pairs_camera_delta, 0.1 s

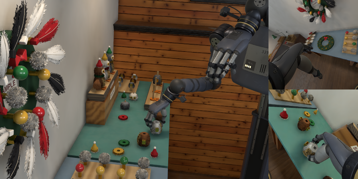R 108 178 1572, -5 93 37, -94 8 -34, 43, tips 15 16 124, 24 74 125, 7 75 125, -10 40 63, -21 39 57. L 265 -48 953, -5 93 37, 79 -19 59, 96, tips 15 12 123, 21 -106 124, 4 -106 125, -13 -107 122, -28 -104 102. Base. Camera 775, 5 -93 -37

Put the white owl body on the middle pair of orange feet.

R: position x=-3 y=-31 z=-1 rotation rx=-0.1 ry=-0.1 rz=+0.1 grip=-17 thumb thumb_x=+2 thumb_y=+22 thumb_z=-4 index index_x=-1 index_y=-12 index_z=-2 middle middle_x=-1 middle_y=-12 middle_z=-3 ring ring_x=+0 ring_y=+0 ring_z=-2 little little_x=+1 little_y=+1 little_z=-2 | L: position x=+0 y=+0 z=+0 | base forward=+0 left=+0 turn_left=+0.0
